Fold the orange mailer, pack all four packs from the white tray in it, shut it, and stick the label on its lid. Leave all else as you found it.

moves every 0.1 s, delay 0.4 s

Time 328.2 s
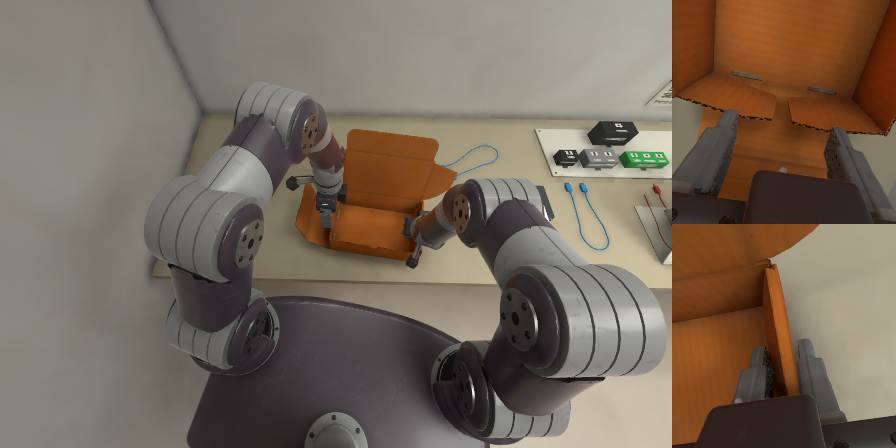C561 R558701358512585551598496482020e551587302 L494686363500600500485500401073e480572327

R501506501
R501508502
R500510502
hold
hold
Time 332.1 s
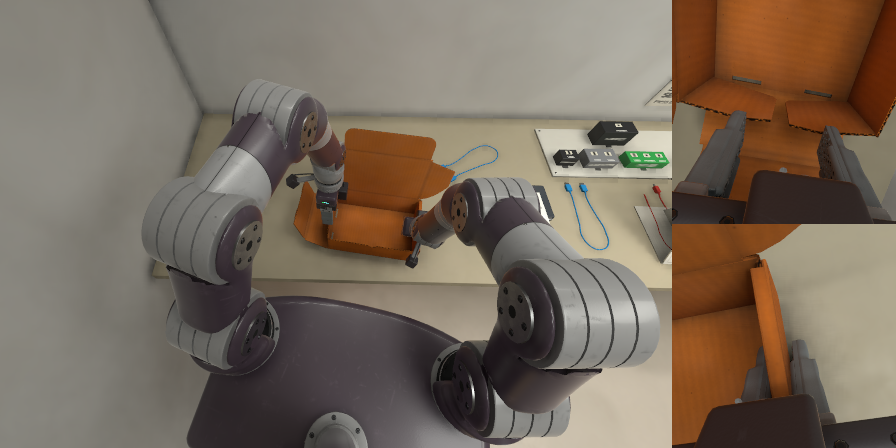C561 R558702358512586550598496482015e551588304 L495683363500600500485500401061e480570326

L483491503496472496500
L477502504495472494500
L474506505495473492500
L472508505496473492500
L472508505496473492500
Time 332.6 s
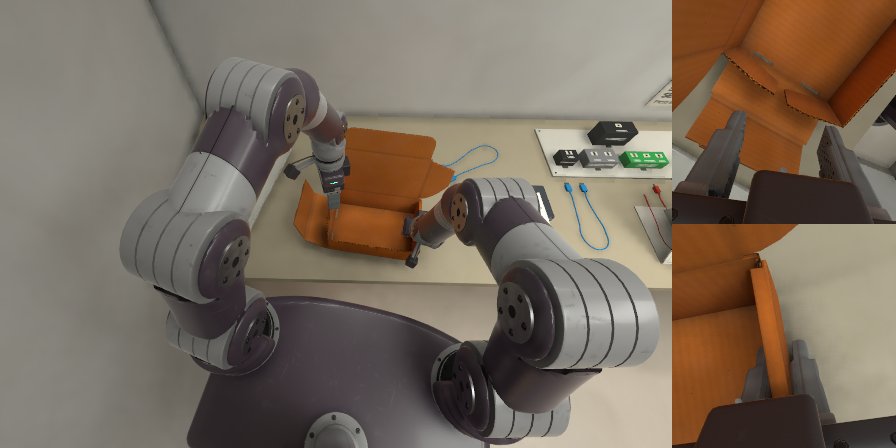C561 R558702359513585550598496482016e551588304 L494666364502600500528499404061e476559320

L473508505496474492500
L473507506496474493500
L473507506496473493500
L474508506496473492500
L476512505496477493500
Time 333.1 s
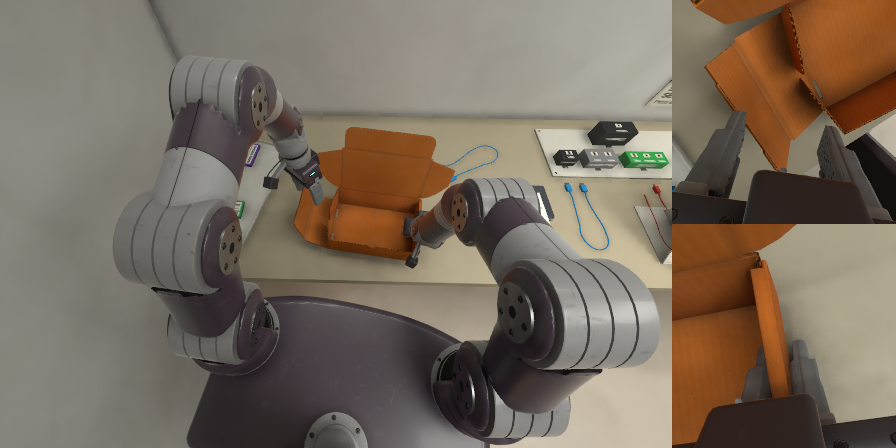C561 R558702359512585550598496482015e551588304 L481669366518598496571484431061e465561324

L480518505497481494500
L488530504499489495500
L497537501500497495500
L511527498501501493500
L524512497502501489500
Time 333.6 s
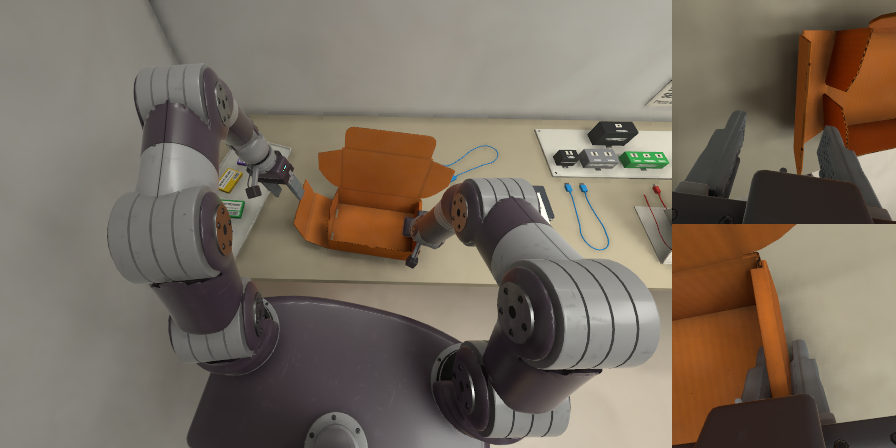C561 R558702359512585550598496482015e551588304 L466673369533594500591468472061e453565327

L531505497502502487500
L532503497502502486500
L532502497501502486500
L531502496501502487500
L531501496502503487500
